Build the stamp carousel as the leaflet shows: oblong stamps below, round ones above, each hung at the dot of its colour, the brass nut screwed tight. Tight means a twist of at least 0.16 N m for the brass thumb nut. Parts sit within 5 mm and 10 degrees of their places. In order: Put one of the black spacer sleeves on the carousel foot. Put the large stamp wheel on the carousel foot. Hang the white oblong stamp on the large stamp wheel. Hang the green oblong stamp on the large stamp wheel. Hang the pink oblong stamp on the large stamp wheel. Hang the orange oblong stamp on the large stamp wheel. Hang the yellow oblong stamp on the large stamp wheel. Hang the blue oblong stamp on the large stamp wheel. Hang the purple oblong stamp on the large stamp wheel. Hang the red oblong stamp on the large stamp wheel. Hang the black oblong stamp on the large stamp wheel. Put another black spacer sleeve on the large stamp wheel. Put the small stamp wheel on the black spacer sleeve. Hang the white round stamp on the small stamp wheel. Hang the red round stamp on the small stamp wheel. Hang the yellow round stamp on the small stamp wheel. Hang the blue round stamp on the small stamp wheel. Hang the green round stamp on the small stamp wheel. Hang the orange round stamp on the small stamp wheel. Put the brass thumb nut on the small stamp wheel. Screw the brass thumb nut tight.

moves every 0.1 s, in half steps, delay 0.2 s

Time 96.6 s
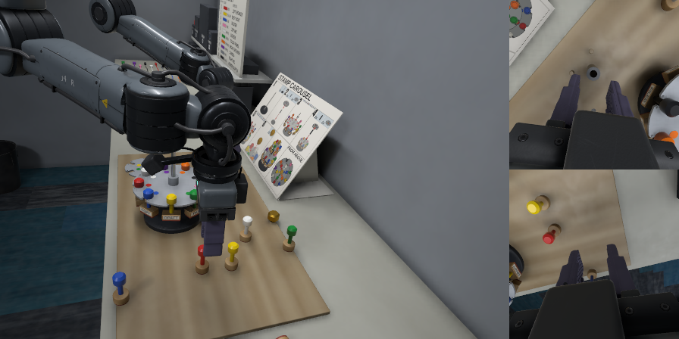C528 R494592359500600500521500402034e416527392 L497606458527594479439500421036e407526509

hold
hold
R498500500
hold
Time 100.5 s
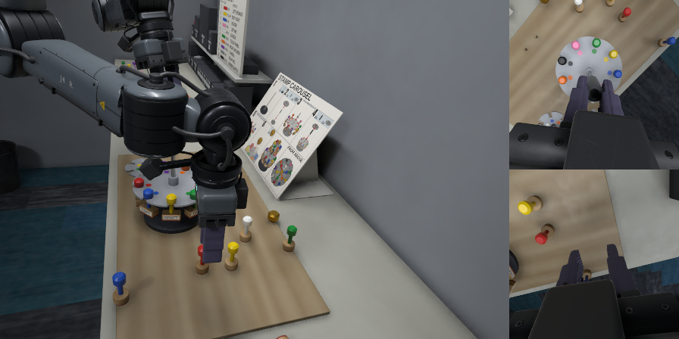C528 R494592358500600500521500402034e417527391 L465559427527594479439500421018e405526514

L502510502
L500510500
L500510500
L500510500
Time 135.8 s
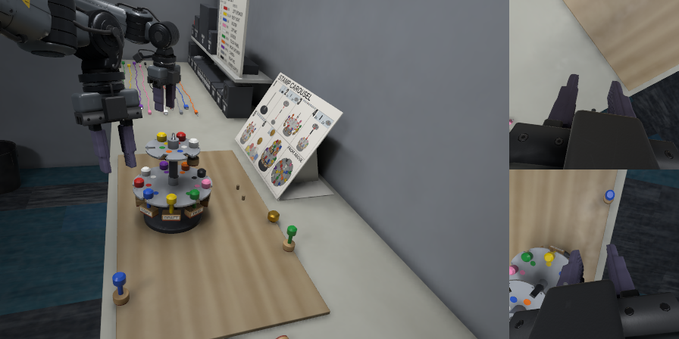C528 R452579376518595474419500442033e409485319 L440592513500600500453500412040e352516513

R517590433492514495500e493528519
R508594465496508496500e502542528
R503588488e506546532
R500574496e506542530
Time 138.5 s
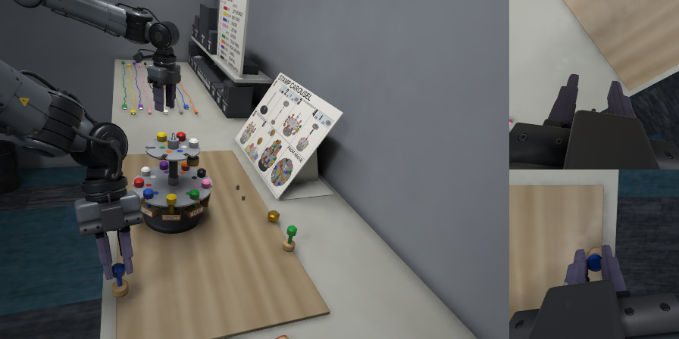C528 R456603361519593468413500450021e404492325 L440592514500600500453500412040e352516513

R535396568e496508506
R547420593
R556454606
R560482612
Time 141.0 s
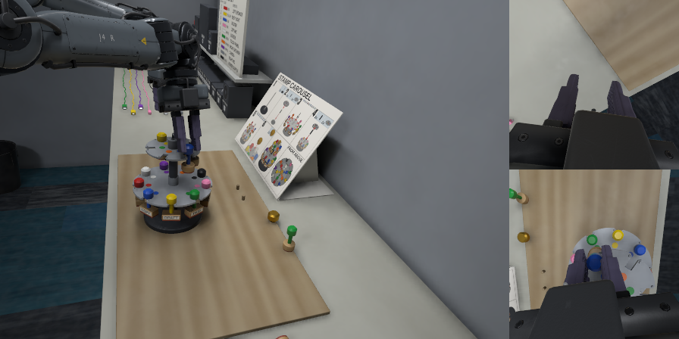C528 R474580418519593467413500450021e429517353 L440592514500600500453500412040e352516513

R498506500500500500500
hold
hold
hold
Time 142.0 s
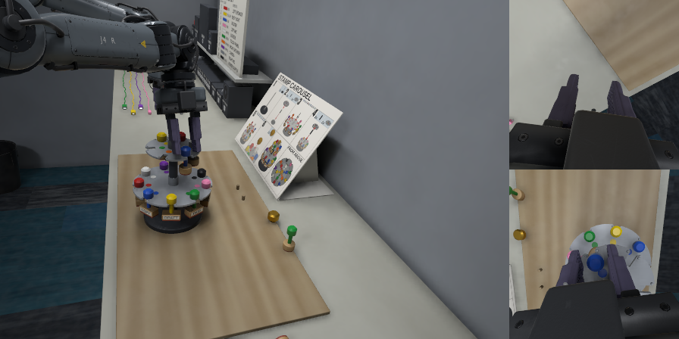C528 R474578418519593467413500450034e429517353 L440592514500600500453500412040e352516513

R518478497500486500500
R545492489500464500500
R573510483500442500500
R595528479500428500500
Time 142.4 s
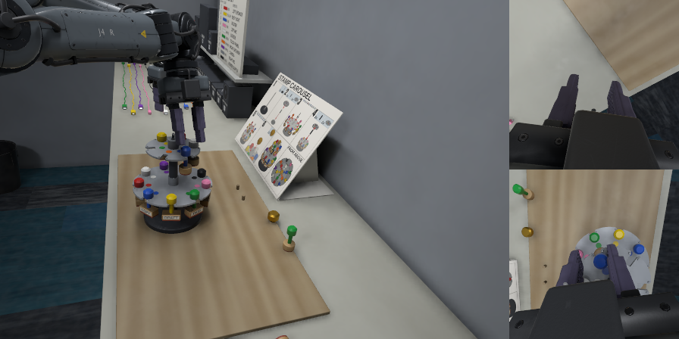C528 R479575417523593471421500438034e429516352 L440592514500600500453500412040e352516513

R607542478500418500500
R611554478500412500500e523486480
R611560478502410500500e552476476
R609562478502412500500e573468479
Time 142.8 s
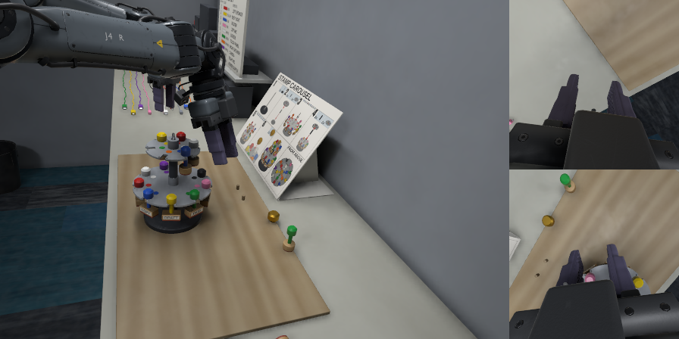C528 R505585412536593491479499402034e431514348 L440592514500600500453500412040e352516513

R607564478502412500500
R597564479502416500500
R587560480502426500500
R561552486500446500500
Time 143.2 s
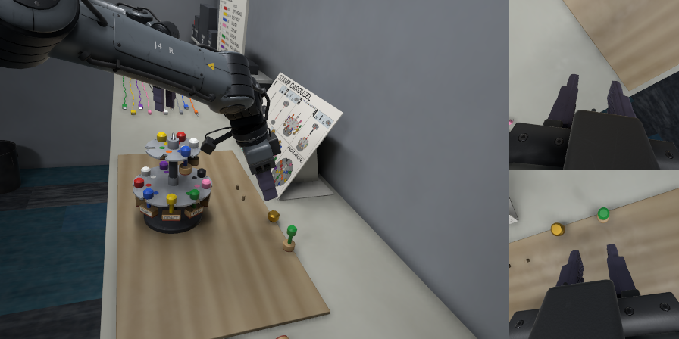C528 R527599407534593516542500409034e448508346 L440592514500600500453500412040e352516513

R536540493500468500500
R514526497500486500500
R504512500
hold
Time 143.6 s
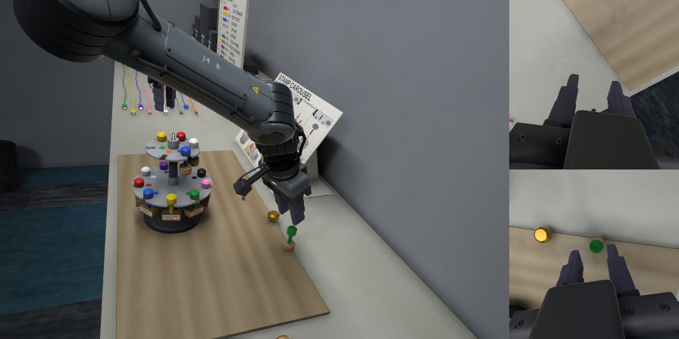C528 R534607406530593523561500420034e457507352 L440592514500600500453500412040e352516513

hold
hold
R504516502
R510532503
R513540509
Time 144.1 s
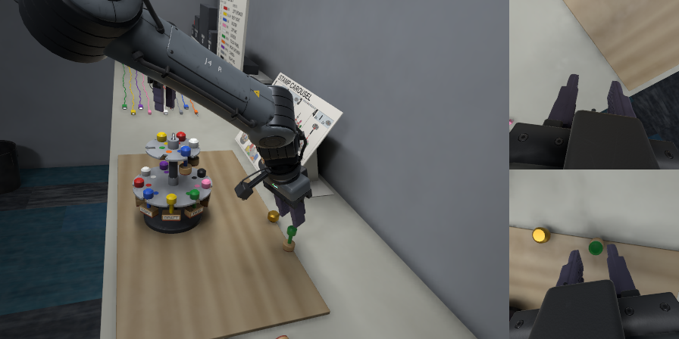C528 R534608406530593522560500420034e458507354 L440592514500600500453500412040e352516513

R513540509500500500467
R509526507
R502510504
hold
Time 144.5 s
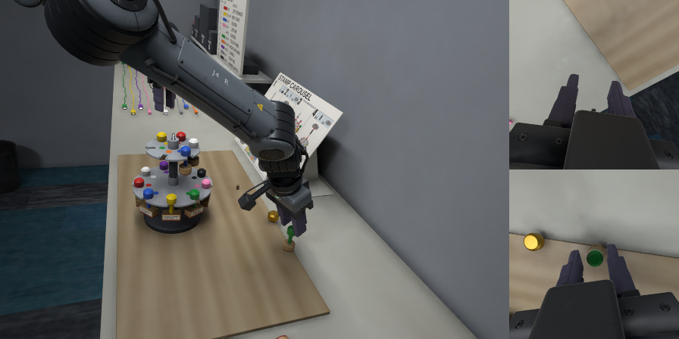C528 R537616408530593523560500420034e461510361 L440592514500600500453500412040e352516513

hold
hold
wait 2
R500488500
R500470500
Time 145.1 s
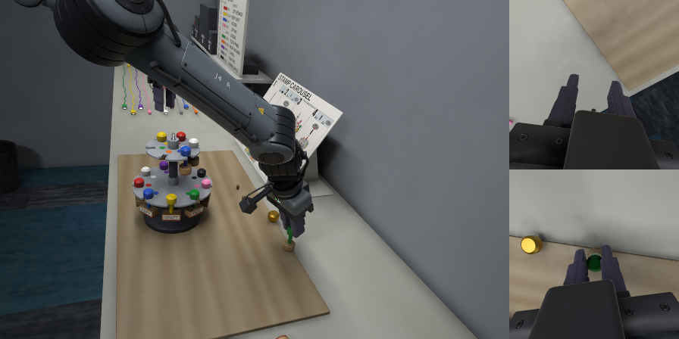C528 R537617408530593522560500420021e461510362 L440592514500600500453500412040e352516513

R500434498
R496402498
R480384497500508500500e481470429
R458380497502518500500
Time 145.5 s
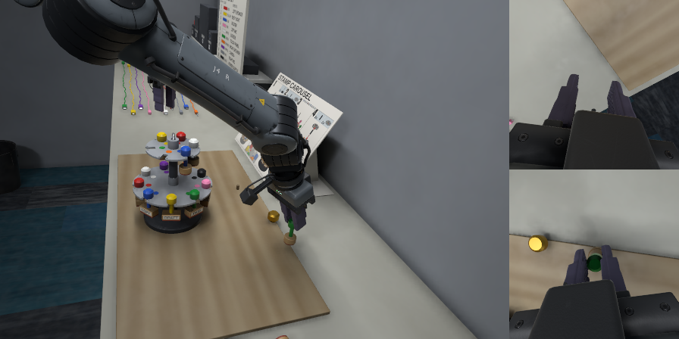C528 R536603408530593522560500420021e458506353 L440592514500600500453500412040e352516513

R423396495500530502500
R397420495500542502500
R383456496500548500500
R375486495500550500500
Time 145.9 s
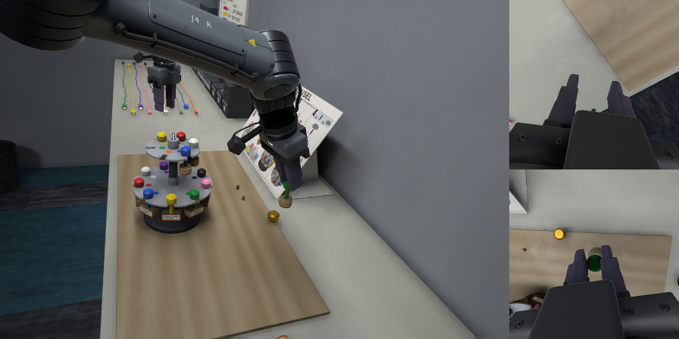C528 R524582407534593517545500411021e448501338 L440592513500600500453500412040e352516512

R373498495500552500500e430494471
R375500495500552500500e440490472
R389500494500548500500e460484475
R401502495500542500500
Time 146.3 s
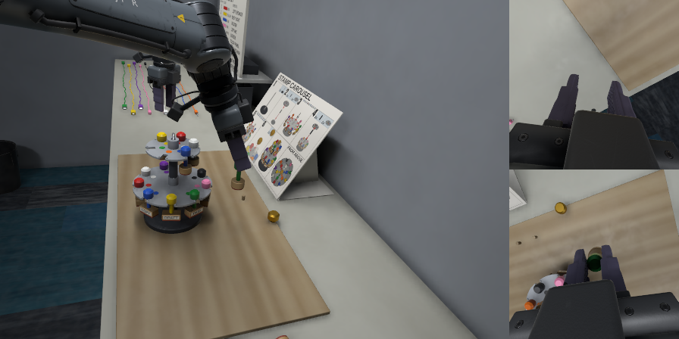C528 R497578406538593503508500400021e433500331 L440592514500600500453500412040e352516513

R412500496500536500500
R426500497502530500500
R436500499502526500500
R438502498500524502500
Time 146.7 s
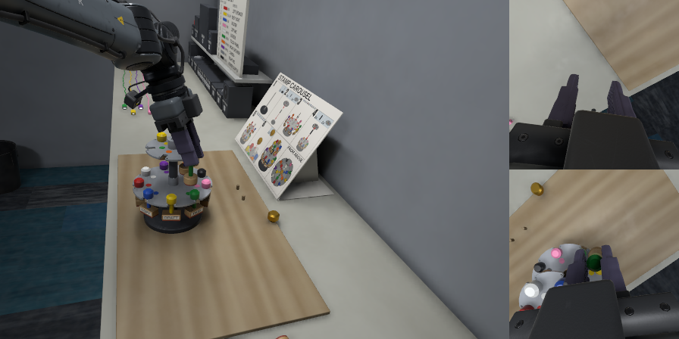C528 R474578405537593491475500403021e437494327 L440592514500600500453500412040e352516513

R432502505498526502500
R412504526500536502500e564524550
R403502547500544500500e535554570
R414500560498542500500e501572576
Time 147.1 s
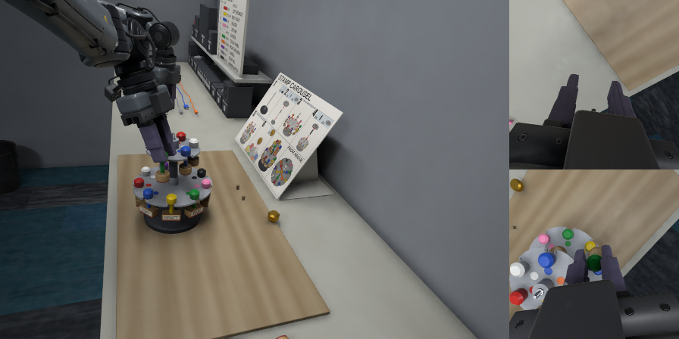C528 R462578405534593484457500409021e453493333 L440592513500600500453500412040e352516513

R440500558498534502500e485566567
R469502538500520502500e487540541
R489500517
R498500504500502500500
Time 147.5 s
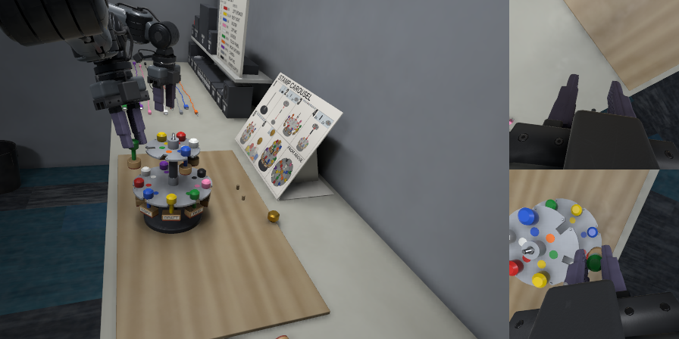C528 R446578418528593475433500426021e452506347 L440592514500600500453500412040e352516513

hold
hold
hold
R504500504
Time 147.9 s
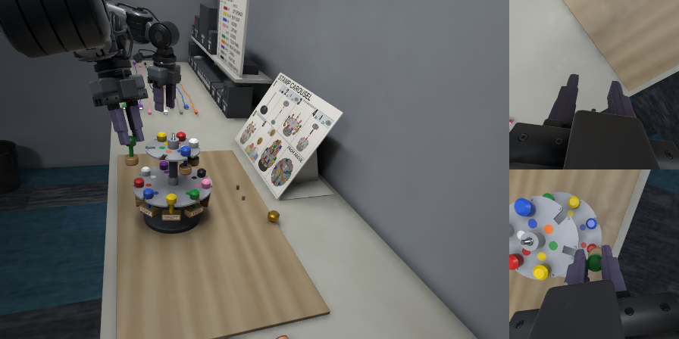C528 R445578418527593474432500427021e452507347 L440592514500600500453500412040e352516513

R511500507
R521502511
R531502512
R537502511
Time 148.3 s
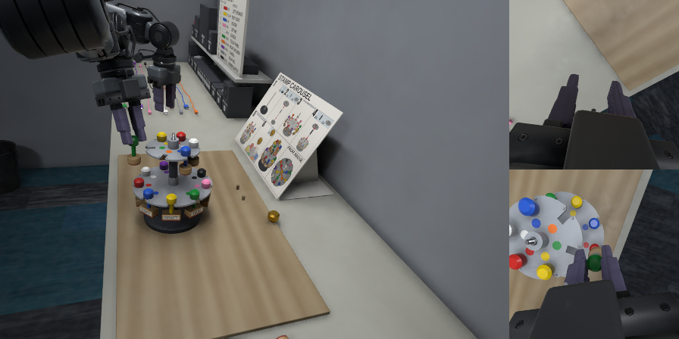C528 R448578420527593474432500426021e451507348 L440592514500600500453500412040e352516513

R535504512
R525506508
R514508505500500500512
R506508502
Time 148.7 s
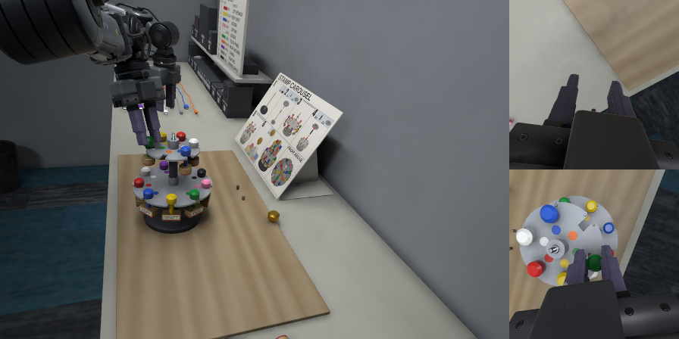C528 R455579422527593474432500427021e449509349 L440592514500600500453500412040e352516513

R502506502
hold
hold
hold
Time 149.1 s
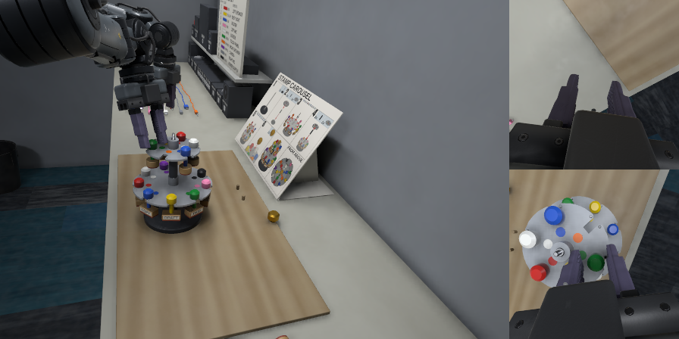C528 R456580422527593474432500427033e448510349 L440592514500600500453500412040e352516513

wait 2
R500484500
R498470498500498500500
R492470495502494500500
R485478485502486500500
R479488459502468502500
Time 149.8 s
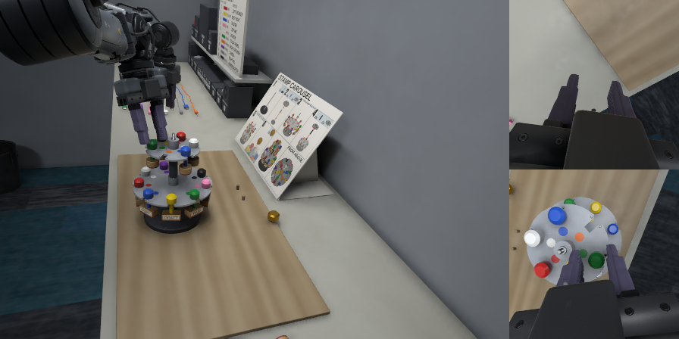C528 R455576422528593475433500426033e450508347 L440592514500600500453500412040e352516513

R478496437502454506500
R492500440502458506500
R511500463502470504500
R522500474500478504500
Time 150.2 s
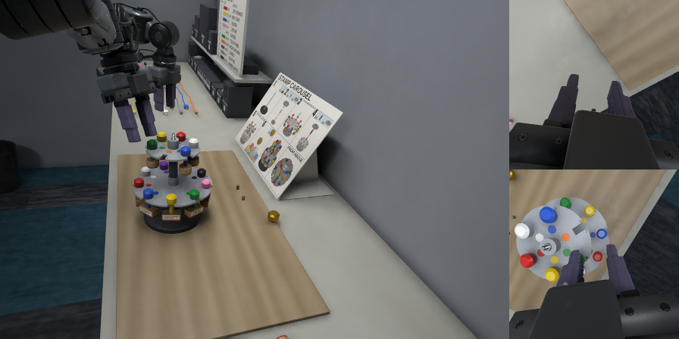C528 R451574412531594484454500411033e454495335 L440592513500600500453500412040e352516513

R522502474500478504500
R520502473500478504500
R524500474502478504500
R524500476502478504500e419486464
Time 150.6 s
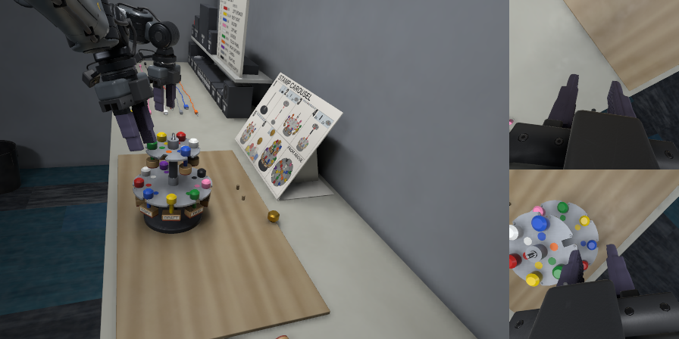C528 R456574405530595492474500403033e447489326 L440592514500600500453500412040e352516513

R526500474500478502500e430488473
R530498474500480502500
R528500476500480502500
R530500476500480502500
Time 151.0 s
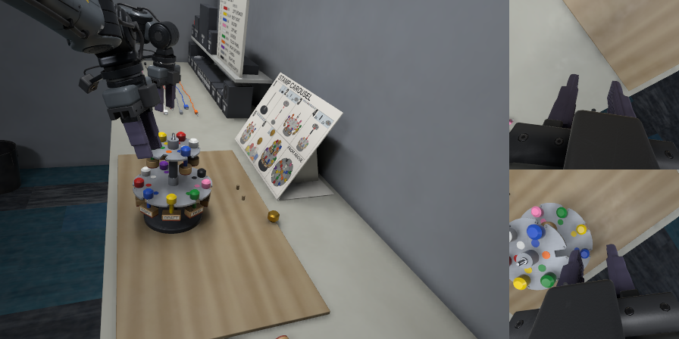C528 R461574400528596497491500400033e432486320 L440592514500600500453500412040e352516513

R528500476500478502500
R526500476500478504500
R536500467498470504500
R560500446498450506500
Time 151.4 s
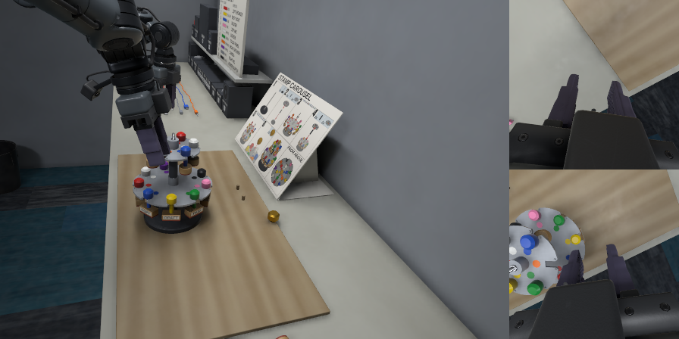C528 R467574395527596502506500400033e434481317 L440592514500600500453500412040e352516513

R583500426497432510500
R592500417495426510500
R590500417495426510500
R588500418493426509500
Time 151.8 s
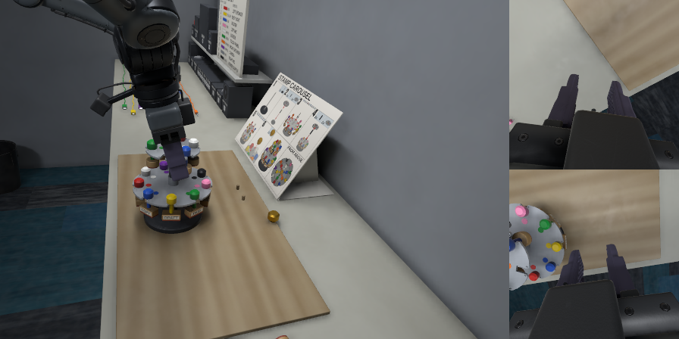C528 R481574382519598509546499411033e441469314 L440592513500600500453500412040e352516513

R590498417492424507500
R590500417490424507500
R590500415488426505500
R590500415490426503500
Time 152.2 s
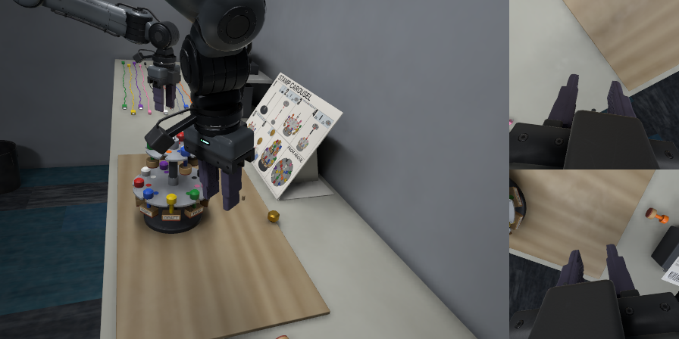C528 R504574361505599510590500457033e447470317 L440592514500600500453500412040e352516513

R590500415490426501500
R586502418488428499500
R577504428488436497500
R554508448492454497500
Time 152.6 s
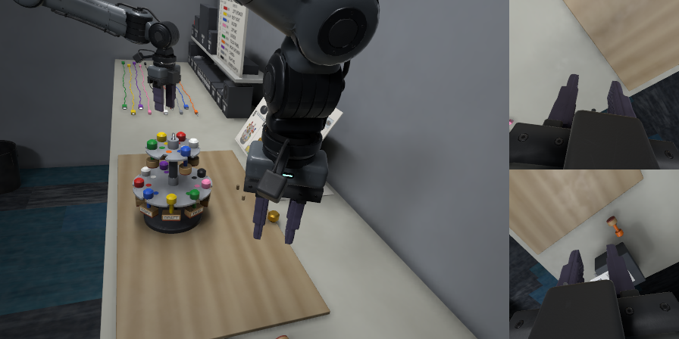C528 R521574345500600506600500505033e459476324 L440592514500600500453500412040e352516513

R532514468494474498500
R515522485496488498500
R506520498
R500512500
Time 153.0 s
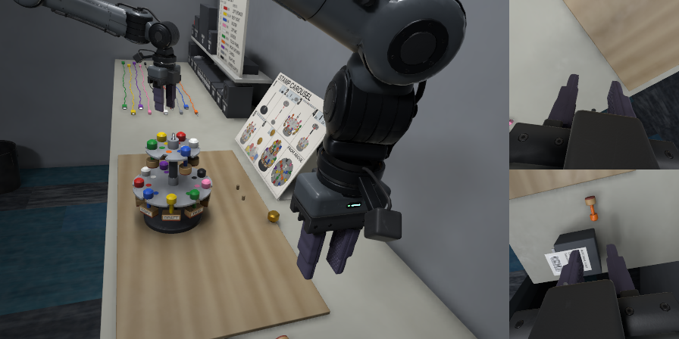C528 R532576335500600501594500534033e466477330 L440592514500600500453500412040e352516513

hold
hold
hold
R500502498 L500502500
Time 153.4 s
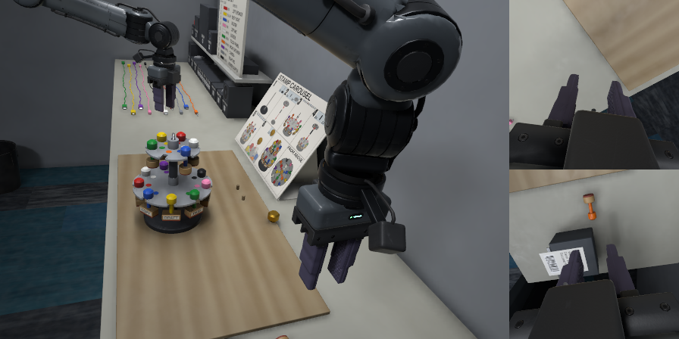C528 R532579335500600501594500535033e466478330 L440592514500600500453500412040e352516513

R500512498e502506500 L500512500e500512498
R500528500e502522500 L500528500e500528498
R500542502e502538502 L500542500e500540502
R500550500e502546504 L500550500e502542506
R500548500e502544504 L500548500e502542504
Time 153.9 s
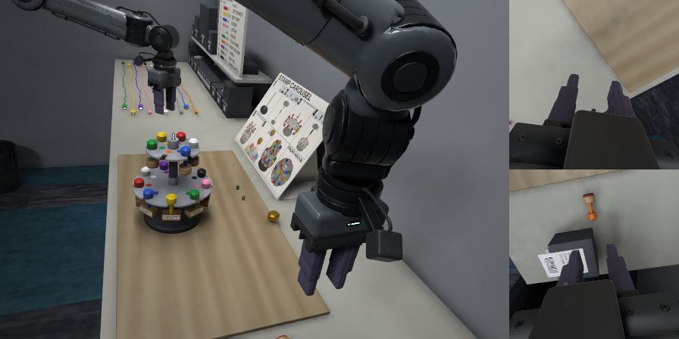C528 R532583335500600500594500535033e466483330 L440597514500600500453500412040e352522513

R500542500e500542502 L500544500e500540500
R500538500e500540500 L500538500e500540498
R500540500e500540500 L500538500e500540500
R500538500e500538500 L500538500e500540500
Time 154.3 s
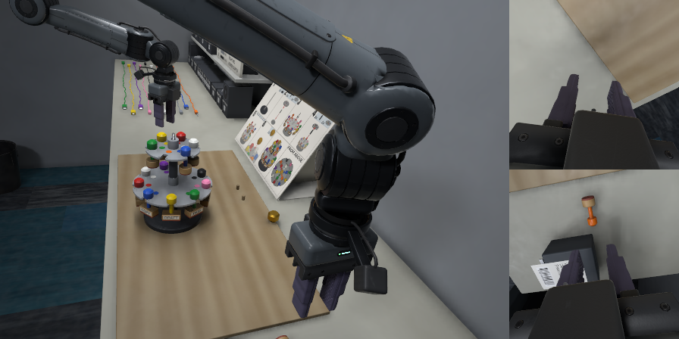C528 R532594335500600500594500535033e466492331 L440607514500600500453500412040e353531513

R500534500e500538498 L500536500e500540498
R500526500e498534494 L500528500e498540494
R500514500 Le498524494
L500502500
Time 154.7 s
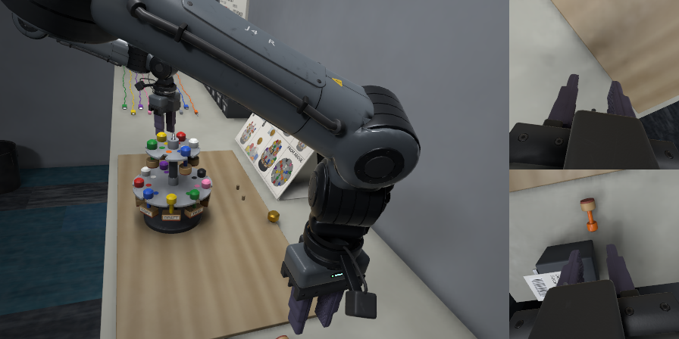C528 R532602335500600500594500535033e466501330 L440615514500600500453500412040e352540513

hold
hold
hold
R498500500
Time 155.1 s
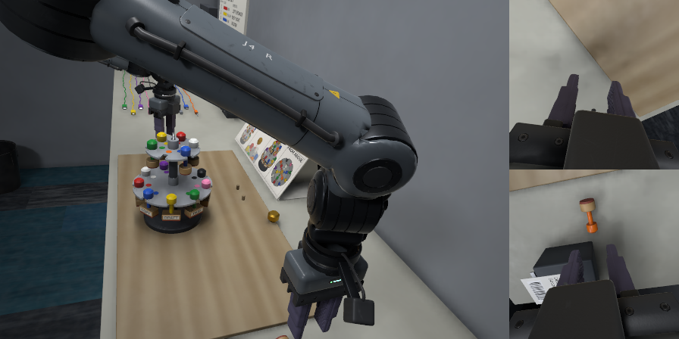C528 R532602335500600500594499535033e466501330 L440616514500600500453500412040e352540513

R498504500498500500500
R498518500
R498538500 L500500500
R498562500
